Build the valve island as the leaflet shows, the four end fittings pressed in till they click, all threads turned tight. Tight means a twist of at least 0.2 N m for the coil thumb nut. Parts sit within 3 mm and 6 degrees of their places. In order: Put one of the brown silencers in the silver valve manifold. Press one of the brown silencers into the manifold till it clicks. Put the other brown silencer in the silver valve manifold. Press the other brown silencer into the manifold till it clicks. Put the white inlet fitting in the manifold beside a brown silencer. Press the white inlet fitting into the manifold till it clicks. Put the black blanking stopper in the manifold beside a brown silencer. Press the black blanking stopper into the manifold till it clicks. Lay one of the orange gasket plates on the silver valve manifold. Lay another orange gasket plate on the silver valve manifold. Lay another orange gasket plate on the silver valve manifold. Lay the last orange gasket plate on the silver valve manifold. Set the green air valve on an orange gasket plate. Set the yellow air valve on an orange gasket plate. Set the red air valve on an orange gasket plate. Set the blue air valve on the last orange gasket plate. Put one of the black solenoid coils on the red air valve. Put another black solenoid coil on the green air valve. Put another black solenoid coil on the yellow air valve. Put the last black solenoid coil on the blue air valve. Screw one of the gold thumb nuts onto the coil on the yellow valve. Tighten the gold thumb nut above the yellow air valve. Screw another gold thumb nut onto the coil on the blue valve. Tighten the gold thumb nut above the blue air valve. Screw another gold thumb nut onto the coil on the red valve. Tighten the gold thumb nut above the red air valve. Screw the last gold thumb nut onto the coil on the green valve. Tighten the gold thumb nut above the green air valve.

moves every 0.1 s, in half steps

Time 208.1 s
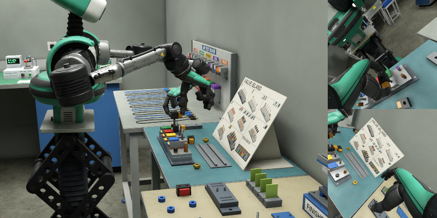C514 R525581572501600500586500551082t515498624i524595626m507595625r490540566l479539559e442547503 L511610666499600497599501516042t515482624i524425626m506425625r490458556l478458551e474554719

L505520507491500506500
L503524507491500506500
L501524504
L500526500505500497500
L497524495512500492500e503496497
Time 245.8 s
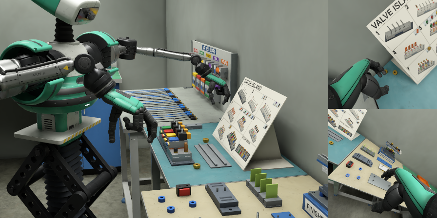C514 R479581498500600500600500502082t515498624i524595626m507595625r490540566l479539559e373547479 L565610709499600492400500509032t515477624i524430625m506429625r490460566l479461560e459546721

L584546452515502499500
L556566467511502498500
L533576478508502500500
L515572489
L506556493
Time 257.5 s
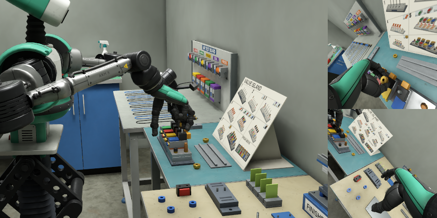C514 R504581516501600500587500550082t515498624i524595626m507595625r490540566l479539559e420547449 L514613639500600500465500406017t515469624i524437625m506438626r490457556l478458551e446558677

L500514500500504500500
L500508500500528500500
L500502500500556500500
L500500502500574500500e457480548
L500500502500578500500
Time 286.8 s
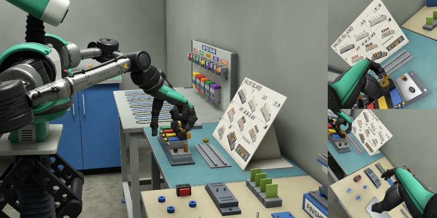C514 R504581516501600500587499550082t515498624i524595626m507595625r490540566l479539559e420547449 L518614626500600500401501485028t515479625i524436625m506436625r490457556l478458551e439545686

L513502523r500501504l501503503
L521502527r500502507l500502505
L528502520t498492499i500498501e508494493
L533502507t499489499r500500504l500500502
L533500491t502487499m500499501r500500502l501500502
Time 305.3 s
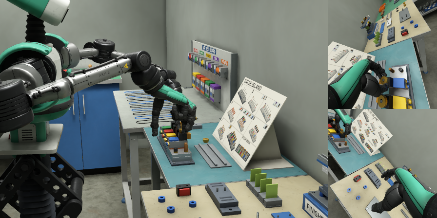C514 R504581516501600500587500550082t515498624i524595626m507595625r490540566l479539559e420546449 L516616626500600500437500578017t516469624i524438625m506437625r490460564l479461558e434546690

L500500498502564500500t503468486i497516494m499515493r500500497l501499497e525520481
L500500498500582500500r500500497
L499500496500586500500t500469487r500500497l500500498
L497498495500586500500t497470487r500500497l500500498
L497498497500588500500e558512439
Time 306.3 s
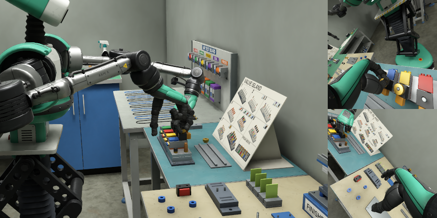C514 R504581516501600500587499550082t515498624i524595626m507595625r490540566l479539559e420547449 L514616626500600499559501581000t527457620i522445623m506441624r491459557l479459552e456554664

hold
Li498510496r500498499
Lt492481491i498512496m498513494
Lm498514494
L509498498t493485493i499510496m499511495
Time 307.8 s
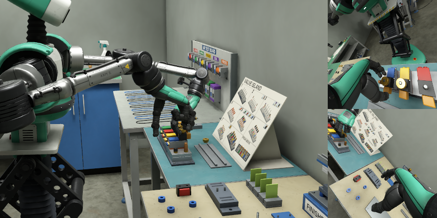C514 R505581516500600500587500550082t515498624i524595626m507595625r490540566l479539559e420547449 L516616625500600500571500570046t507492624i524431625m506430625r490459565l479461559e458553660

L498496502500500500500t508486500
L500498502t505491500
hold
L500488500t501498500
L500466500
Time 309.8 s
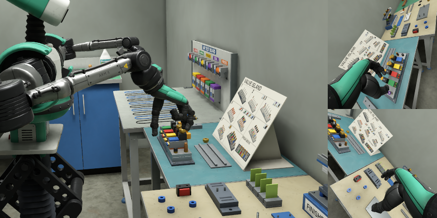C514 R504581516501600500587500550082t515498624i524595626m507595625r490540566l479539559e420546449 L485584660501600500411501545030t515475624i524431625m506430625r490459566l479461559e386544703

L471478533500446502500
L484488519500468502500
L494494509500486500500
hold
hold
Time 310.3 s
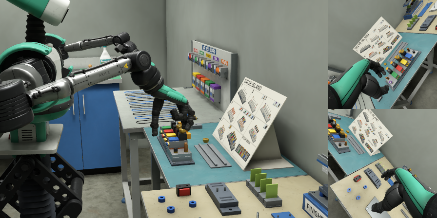C514 R504581516501600500587500550082t515498624i524595626m507595625r490540566l479539559e420546449 L481581665501600500402501519030t515475624i524431625m506430625r490459566l479461559e380545703

hold
B501501502
B503504508
B506509518
B509515529
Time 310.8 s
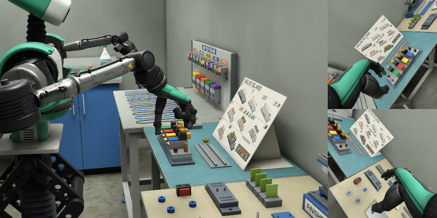C514 R507581521501600500585499552082t515498624i524595626m507595625r490540566l479539559e424546451 L479580669500600501401500516030t515475624i524431625m506430625r490459566l479461559e378545704

B512520538
B515525547
B517529555
B519533564
B521536570
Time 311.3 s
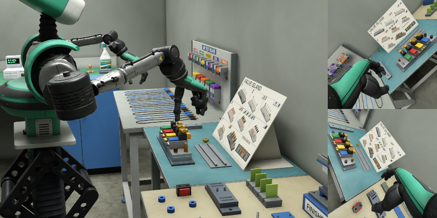C514 R520581559501600500574499567082t515498624i524595626m507595625r490540566l479539559e449546472 L465581699500600500400500498030t515475624i524431625m506430625r490459566l479461559e361545714

B523540576
B524542580
B525545584
B525546587
B526547588
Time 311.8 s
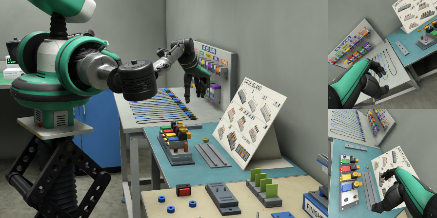C514 R526581613500600500554500584082t515498624i524595626m507595625r490540566l479539559e483546515 L438581735500600500404500473030t515475624i524431625m506430625r490459566l479461559e330545722

B525546588
B526545587
B525544585
B524543581
B522541576
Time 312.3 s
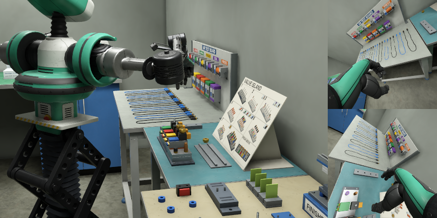C514 R516581676500600500527500596082t515498624i524595626m507595625r490540566l479539559e503546569 L396581766500600500416500445030t515475624i524431625m506430625r490459566l479461559e297545722

B521537571
B520533564
B518529557
B515525548
B512520539
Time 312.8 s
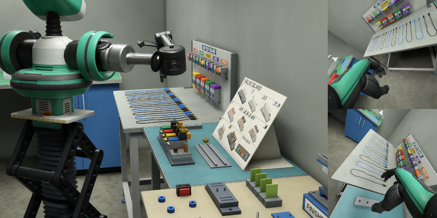C514 R497581718500600500506500600082t515498624i524595626m507595625r490540566l479539559e508546610 L360581780500600500430500428030t515475624i524431625m506430625r490459566l479461559e273545715

B509515529
B506510520
B503505510
hold
hold
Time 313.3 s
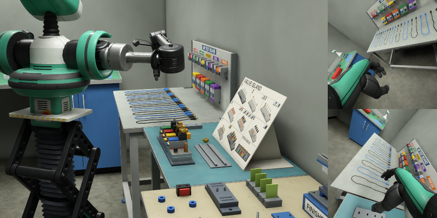C514 R490581729501600500499500600082t515498624i524595626m507595625r490540566l479539559e507546622 L349581782500600500435500424030t515475624i524431625m506430625r490459566l479461559e266545712

hold
hold
hold
R517508497500512500500t500501500m500498500
R540518494500526500500t500507500i500494500m500492500
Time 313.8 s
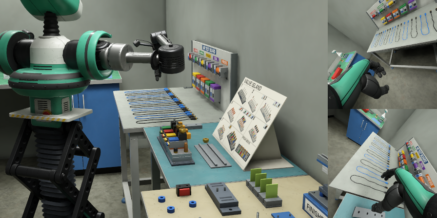C514 R492582728500600500505500600081t515498625i524595626m507594625r490540566l479539559e507546622 L349581782500600500435500424030t515475624i524431625m506430625r490459566l479461559e267545712

R570532490500544500500t500512500i500489500m500488500
R586540488500554500500t500511500i500489500m500488500
R597544486500562500500t500511500i500490500m500488500
R599546486500566500500t500510500i500489500m500488500
R601546487500568500500t500510500i500489500m500490500
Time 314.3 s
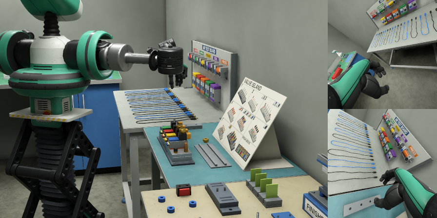C514 R514592725500600500552500586046t515515625i524577626m507575625r490540566l479539559e506547618 L349581782500600500435500424030t515475624i524431625m506430625r490459566l479461559e267545712

R603548485498568498500t500509500i500495500m500495500
R605548486498566498500t500503500i500495500m500497500
R603548487500566500500t500503500
R603546487500568500500t500503499i500496499m500497499
R603546487500568498500t501513497i499492498m500493498r500500498l500501498
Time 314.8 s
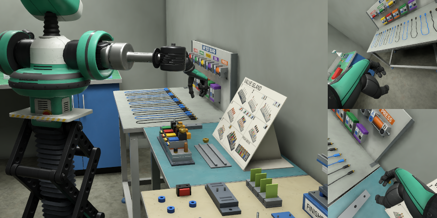C514 R540604722499600500590501543031t515523624i524570625m507569625r490540566l479539559e508546625 L349581782500600500435500424030t515475624i524431625m506430625r490459566l479461559e267545712

R603546487498568498500t500501500i500499500m500500501r500499500l500501500
R601548485498568498500i500502501m500502501l500500501
R601546487500568498500r500500501
R603546487500566498500e511498580
R603546487500566500500e507500593
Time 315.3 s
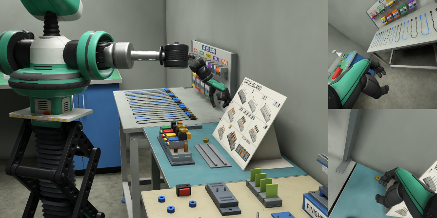C514 R566616718500600500599500487032t515523624i524570626m507570625r490540566l479539560e512547641 L349581782500600500435500424030t515475624i524431625m506430625r490459566l479461559e267545712

R603544489500566500500e499502608
R590544489500560500500e493518611
R579540492500552498500
R555540493498538498500
R529536498500522498500
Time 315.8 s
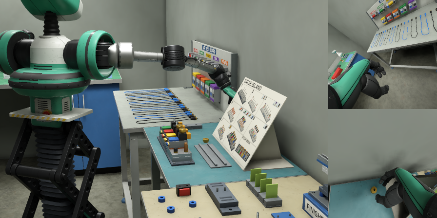C514 R586627716499600500584500446032t515523624i524570626m507570625r490540566l479539560e510552667 L349581782500600500435500424030t515475624i524431625m506430625r490459566l479461559e267545712

R510522500
hold
hold
hold
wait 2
R500500500
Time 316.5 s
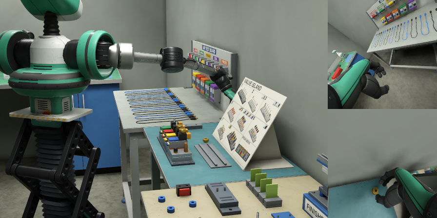C514 R586629716500600500583500445032t515523624i524570626m507570625r490540566l479539560e508554670 L349581782500600500435500424030t515475624i524431625m506430625r490459566l479461559e267545712

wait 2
R503516497
R506534491
R506546491
R503546495
R500538498
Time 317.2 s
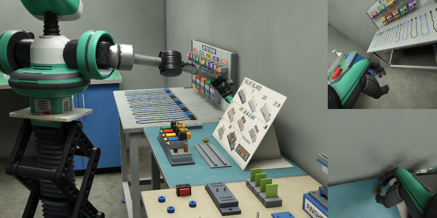C514 R587637714500600500583501445032t515523624i524570626m507570625r490540566l479539560e506559674 L349581782500600500435500424030t515475624i524431625m506430625r490459566l479461559e267545712

R500528500
R500514500
hold
hold
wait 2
Rt500506500i500494500m500495500
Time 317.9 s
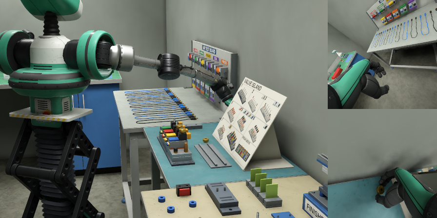C514 R587641714500600500583500445032t515523624i524570626m507570625r490540566l479539560e505562676 L349581782500600500435500424030t515475624i524431625m506430625r490459566l479461559e267545712

hold
Ri500493500m500495500
Rt500505500i500493500m500495500
Rt499500500i500493500m500495500
Rt500503499i500497499m500498499
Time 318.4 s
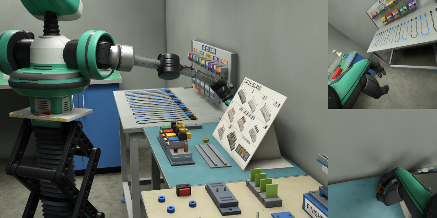C514 R587640714500600500583500445020t515527625i524561626m507563626r490540566l479539560e505562676 L349581782500600500435500424030t515475624i524431625m506430625r490459566l479461559e267545712

Rt501512496i499495497m499496497r500500498l500500498
Rt502522493i498493496m499493496r500500497l501500497
R500486500t502523492i498491496m499491496
R500464500t502521493i498490497r500500497l501501497
R490446500500494500500t502519494r500500497
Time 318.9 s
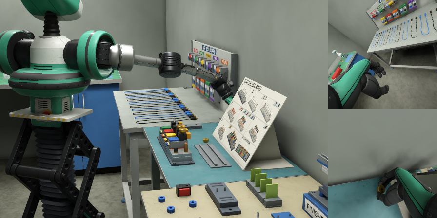C514 R587638714500600500583500445016t515531624i524562625m505563625r490540563l479539557e506560674 L349581782500600500435500424030t515475624i524431625m506430625r490459566l479461559e267545712

R471440504500482500500l500500498
R452438506500470500500r500500497l500500498e532442407
R428442509500456500500e524452397
R407448513500442502500r500501497l500501498e514466388
R394446516500434502500
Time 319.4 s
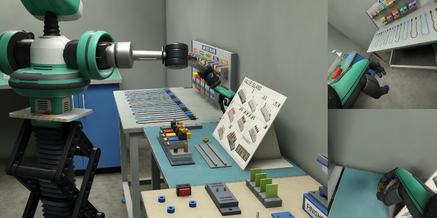C514 R574623716501600500596500471016t516531624i524561625m505563625r491540559l479540554e512548650 L349581782500600500435500424030t515475624i524431625m506430625r490459566l479461559e267545712

R390446517500430502500t501519494l500501498
R390444517500428502500r499501498
R390446517500428502500
R390446517500430502500
R390444519500430502500i498489496r500502499l500501499
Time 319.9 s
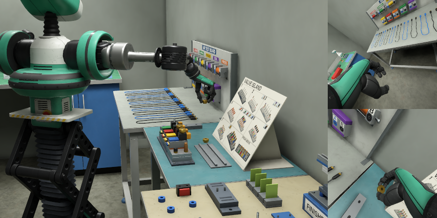C514 R543608721500600500593500536016t515531624i524561625m505563625r490541556l478541552e510547629 L349581782500600500435500424030t515475624i524431625m506430625r490459566l479461559e267545712

R390444519500428502500
R390446519500428502500
R390446517500428502500
R390444517500428502500
R390444519500428500500e494504491
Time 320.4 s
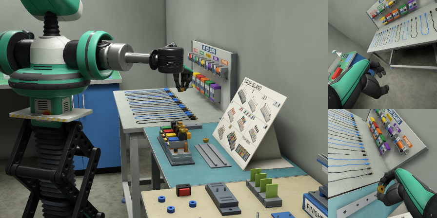C514 R516594725500600500556500583016t515531624i523561625m505563625r490543556l478542551e506547619 L349581782500600500435500424030t515475624i524431625m506430625r490459566l479461559e267545712

R391444520500430500500e498504502
R394446518500432502500e504502511
R400448517500434502500
R417460515500446502500
R440470512500462502500
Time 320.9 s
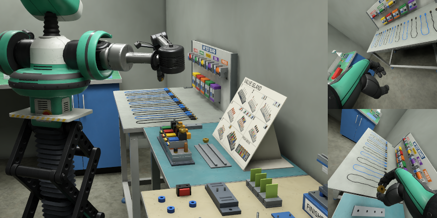C514 R492582729501600500507500600016t515531624i523561625m505563625r490543556l478542551e507547622 L349581782500600500435500424030t515475624i524431625m506430625r490459566l479461559e267545712

R468484507500478502500
hold
hold
hold
R500498500 B499500497
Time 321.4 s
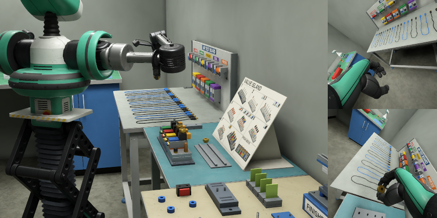C514 R490581729500600500500500600016t515531624i523561625m505563625r490543556l478542551e508546623 L349581782500600500435500424030t515475624i524431625m506430625r490459566l479461559e267545712

B494500488
B486500473
B478500457
B471500443
B466501433
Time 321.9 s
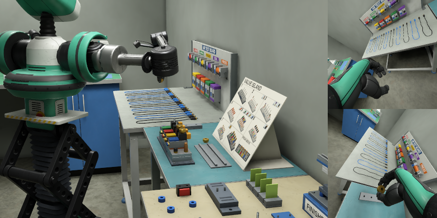C514 R494581711500600500511500599016t515531624i523561625m505563625r490543556l478542551e500546603 L360581778500600500427500432030t515475624i524431625m506430625r490459566l479461559e270545718

B462501426
B461502423
B461501423
B464502426
B467501433
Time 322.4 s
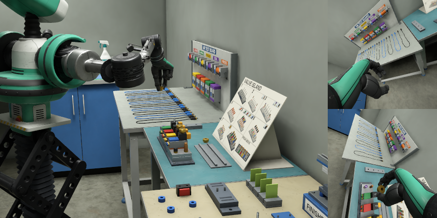C514 R493581659500600500539500592016t515531624i523561625m505563625r490543556l478542551e473546558 L384580761500600500411500455030t515475624i524431625m506430625r490459566l479461559e280545728

Rt500520494m501491497 B472501444
B479500458
B487500473
hold
Rt503520493
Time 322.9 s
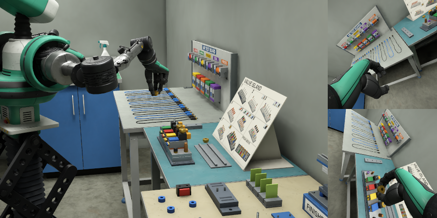C514 R489581640500600500548500588017t513531624i523561625m507564625r490543556l478542551e455546538 L392580754500600500406500465030t515475624i524431625m506430625r490459566l479461559e286545733

hold
hold
hold
hold
hold
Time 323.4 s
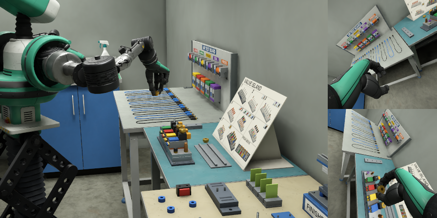C514 R490581640500600500548500588017t514531624i523561625m507564625r490543556l478542551e455546539 L392581754500600500406500465030t515475624i524431625m506430625r490459566l479461559e286545733

hold
R502502502500498500500
R509510506500486500500t504520493m499489496
R516520510500470500500
R529532516500452500500
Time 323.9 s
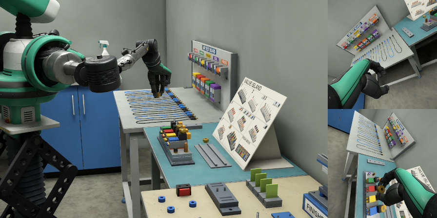C514 R492584642500600500536500593016t515531624i523561625m506563625r490543556l478542551e456546540 L392581754500600500406500465030t515475624i524431625m506430625r490459566l479461559e286545733

R538542522500438500500
R544550526500428500500
R543552528500424500500
R545552528502422498500
R543552528502422498500
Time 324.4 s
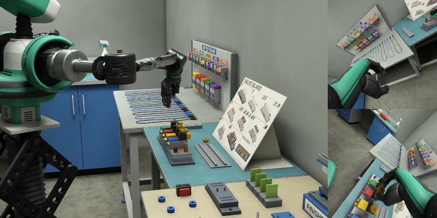C514 R502595648500600500481500598016t515531624i523561625m506563625r490543556l478542551e467544553 L392581754500600500406500465030t515475624i524431625m506430625r490459566l479461559e286545733

R542550525500426498500e551500595
R538548522500434498500e543500595
R529544516500452498500e529508574
R516538510500470498500e520514551
R507524504e509512524
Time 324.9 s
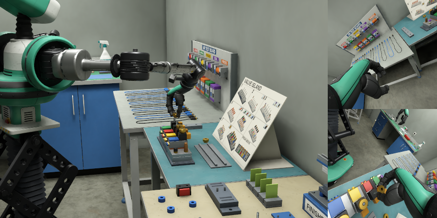C514 R510608653500600500436500576016t515531624i523561625m506563625r490543556l478542551e477545572 L392581754500600500406500465030t515475624i524431625m506430625r490459566l479461559e286546733

R502506500500496498500e504504509
R500498498e500498500
hold
R500498500500500500500
hold
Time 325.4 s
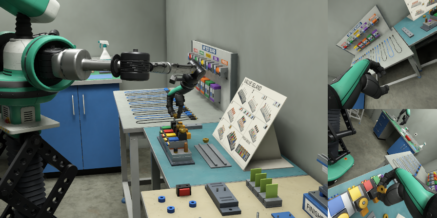C514 R510608653500600500435500576016t515531624i523561625m506563625r490543556l478542551e477546573 L392581754500600500406500465030t515475624i524431625m506430625r490459566l479461559e286545733

hold
hold
R502504492
R504510489
R504514493t502520493i499490497m500490495
R502512500
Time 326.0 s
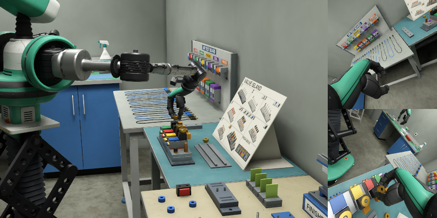C514 R511610652500600500435500576016t515531624i524561625m506563625r490543556l478542551e477546573 L392581754500600500406500465030t515475624i524431625m506430625r490459566l479461559e286545733

R501512506
R502512509
R501512504
R500512500
R498514498
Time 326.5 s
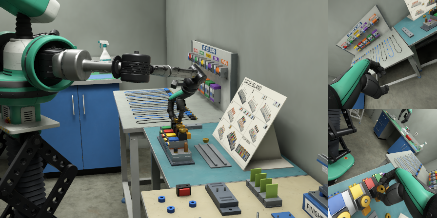C514 R511613653500600500435500576016t515531624i524561625m506563625r490543556l478542551e477548575 L392581754500600500406500465030t515475624i524431625m506430625r490459566l479461559e286545733

R500514498500506500500
R500508498500538500500
R500502500500574500500
R500500498500596500500e473486425
R500502498500600500500
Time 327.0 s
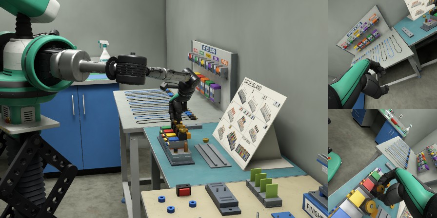C514 R511615653500600499463501593016t515531624i525561625m506563625r490543556l478542551e474547565 L392581754500600500406500465030t515475624i524431625m506430625r490459566l479461559e286545733

R502502498500594500500
R502502500500586500500
R502502498500582500500
R502502498502580500500
R502502500500582500500
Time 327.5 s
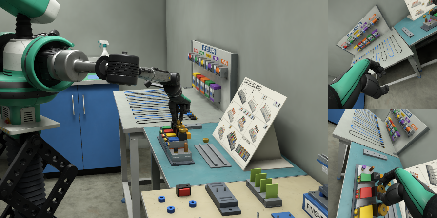C514 R511615653499600500544501590016t515531624i525561625m506563624r490543556l478542551e469546555 L392581754500600500406500465030t515475624i524431625m506430625r490459566l479461559e286546733

R502502498500590500500
R502500498500598498500
R502500498500602498500
R504500499500596498500t503519493i497489496m500490496
R504500499500564500500
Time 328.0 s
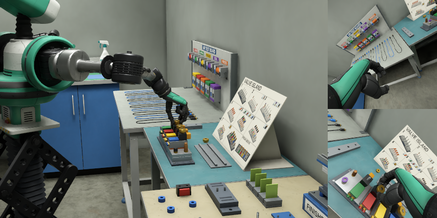C514 R511615653500600500593500537016t515531624i525561625m506563624r490543556l478542551e473546562 L392581754500600500406500465030t515475624i524431625m506430625r490459566l479461559e286546733

hold
hold
Rt502521493m499492497
hold
hold
